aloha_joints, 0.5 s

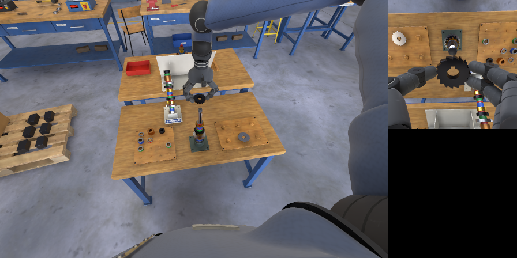R joints 107 34 -114 108 -72 9 78, 740 -162 368, 0 1 -100, 11 99 1, 54, tips 0 -39 169, 15 38 170, -15 38 169. Torso joints 892. Base. Head -11 52. Camera 132 -20 930, 60 -11 -80, -18 -98 0
[1.867, 0.595, -1.997, 1.877, -1.249, 0.150, 1.362, 0.35, 0.000, -0.039, 0.169, 0.015, 0.038, 0.170, -0.015, 0.038, 0.169, 0.892, 0.000, 0.000, 0.000, -0.185, 0.913]

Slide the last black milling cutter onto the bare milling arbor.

[1.820, 0.623, -2.000, 1.949, -1.217, 0.069, 1.405, 0.26, 0.000, -0.030, 0.166, 0.015, 0.031, 0.168, -0.015, 0.031, 0.167, 0.892, 0.000, 0.000, 0.000, -0.185, 0.914]
